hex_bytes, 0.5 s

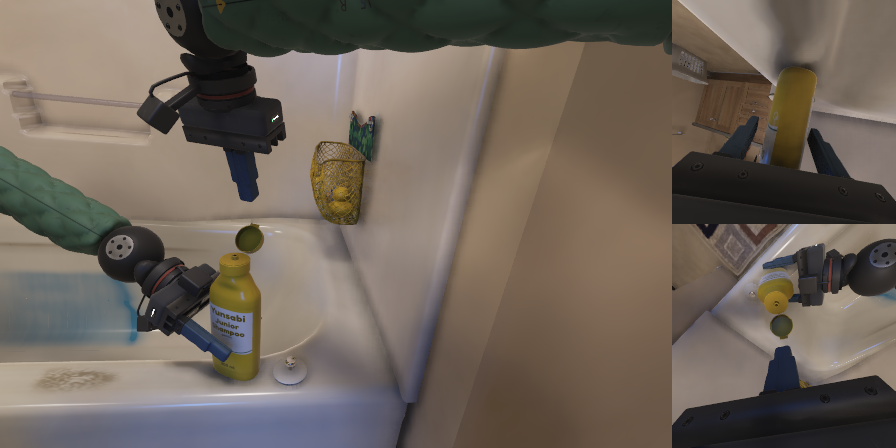R -107 126 428, 11 94 32, -95 0 32, 0. L -114 341 397, 86 42 -29, 32 0 95, 69. Camera 410, 3 36 93, 100 -10 0

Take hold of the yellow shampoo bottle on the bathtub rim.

800802800800800800FF67FE7F67F97FE80B8107BA
